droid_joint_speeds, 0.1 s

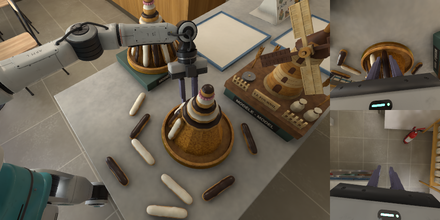R joints 140 43 -122 81 -72 101 88, 503 -364 314, 13 -22 -97, -87 -50 0, 32. L joints 89 42 -95 37 -59 86 95, 604 363 61, 5 -45 -89, 98 20 -4, 31. Torso joints 374. Base. Camera 514 -5 608, -1 54 -84, 100 -5 -5

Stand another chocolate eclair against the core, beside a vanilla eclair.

[0.00, 0.00, 0.00, 0.01, 0.00, 0.00, 0.00, 0.75, 0.06, 0.04, 0.00, 0.00, -0.01, 0.08, -0.01, 0.69, 0.001, 0.000, 0.000, 0.00]
